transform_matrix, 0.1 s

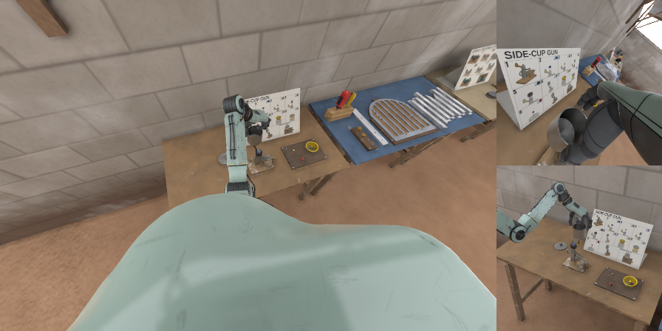R 638 -275 272, 0 0 -100, 20 -98 0, 96, tips 20 -2 149, 31 114 150, 8 113 150, -13 48 79. Base. Camera 92 -24 942, 46 -18 -87, -36 -93 0
matrix: 0.979 0.202 0.003 0.638 0.202 -0.979 -0.002 -0.275 0.003 0.003 -1.000 0.272; gripper: 0.096; thumb: 0.020 -0.002 0.149; index: 0.031 0.114 0.150; middle: 0.008 0.113 0.150; ring: -0.013 0.048 0.079
base: 0.000 0.000 0.000

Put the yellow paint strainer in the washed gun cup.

matrix: 0.979 0.203 0.001 0.638 0.203 -0.979 -0.001 -0.275 0.001 0.001 -1.000 0.300; thumb: 0.020 -0.001 0.149; middle: 0.009 0.114 0.150; ring: -0.014 0.048 0.079
